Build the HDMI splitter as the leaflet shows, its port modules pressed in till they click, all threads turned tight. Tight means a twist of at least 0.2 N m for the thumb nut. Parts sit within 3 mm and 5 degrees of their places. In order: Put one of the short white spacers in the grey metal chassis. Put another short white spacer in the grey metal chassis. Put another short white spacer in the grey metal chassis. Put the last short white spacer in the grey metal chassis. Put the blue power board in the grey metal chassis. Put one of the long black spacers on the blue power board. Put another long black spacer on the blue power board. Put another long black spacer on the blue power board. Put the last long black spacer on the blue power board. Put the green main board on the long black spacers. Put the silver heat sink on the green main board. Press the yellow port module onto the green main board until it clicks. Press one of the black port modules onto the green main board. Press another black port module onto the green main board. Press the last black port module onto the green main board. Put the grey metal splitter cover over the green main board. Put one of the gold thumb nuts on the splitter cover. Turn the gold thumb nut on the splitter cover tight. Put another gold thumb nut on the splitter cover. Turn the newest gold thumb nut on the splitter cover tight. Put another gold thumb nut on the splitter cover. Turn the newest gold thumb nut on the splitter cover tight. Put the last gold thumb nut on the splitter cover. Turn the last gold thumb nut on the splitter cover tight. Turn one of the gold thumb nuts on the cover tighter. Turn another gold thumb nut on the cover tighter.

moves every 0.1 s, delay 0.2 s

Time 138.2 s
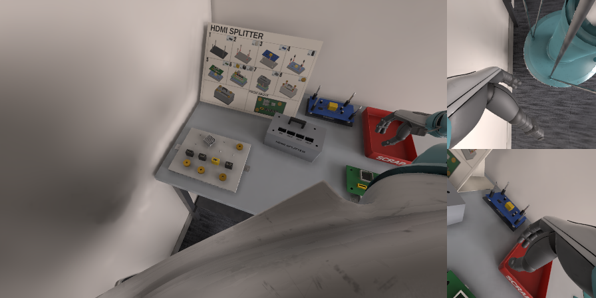C557 R633615335495600501517499599035t515522625i521573625m504572625e616575242 L451705190531570436528429435096t515512623i521394624m504394625e454595165 E474557

R499506459499508497500t500503500i500498500m500498500
R500505467499506498500i500497500m500499500
R500503477499504499500t500499500i501500500
R500502486t500499500e489503490
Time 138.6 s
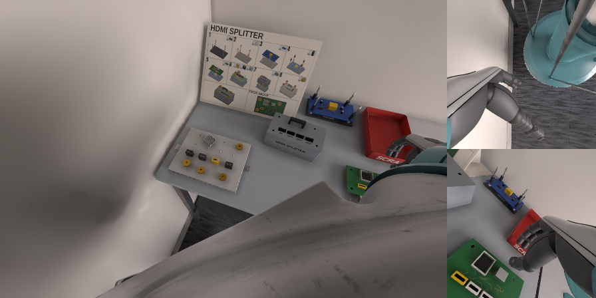C557 R633618316499600501529499596029t515525624i521569625m504569625e606577223 L452705190531570436528429435096t515512623i521394624m504394625e454595165 E474557

R500501494t500499500e494503497
Rt500501500
hold
Ri500499500
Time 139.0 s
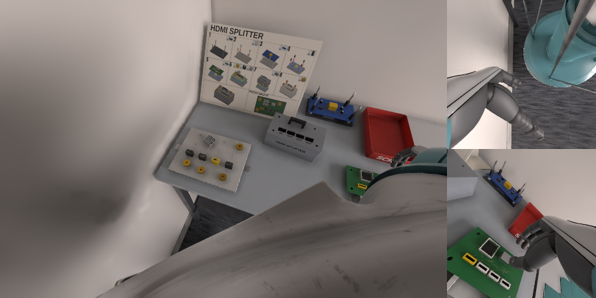C557 R633619309500600501533499594030t515524624i522569625m504569625e601577218 L451705190531570436528429435096t515512623i521394624m504394625e454595165 E474557

R500500500500501500500
R500501500
R500508500
R501518499
R502525499
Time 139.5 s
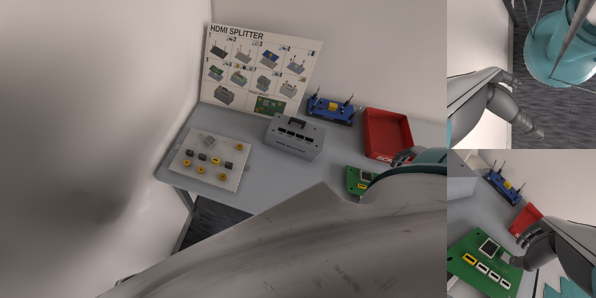C557 R633619309500600500534500594028t515525624i522569625m504569625e601578218 L451705190531570436528429435096t515512623i521394624m504394625e454595165 E474557

R501529500
R500525500
R500519500
R500511500
